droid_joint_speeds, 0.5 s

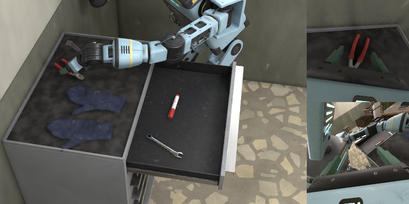R joints 101 13 -8 98 -61 103 -5, 409 -93 394, -36 89 -29, 93 32 -18, 110. L joints 122 19 -86 47 -57 60 -49, 736 70 144, 26 -70 -66, -93 -37 2, 82. Torso joints 365. Camera 1243 1471 1382, -39 -59 -71, -83 56 -1

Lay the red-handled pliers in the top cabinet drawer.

[0.00, 0.00, 0.00, 0.00, 0.00, 0.00, 0.00, 0.00, -0.05, -0.05, 0.00, -0.06, -0.01, -0.03, -0.04, 0.26, 0.000]
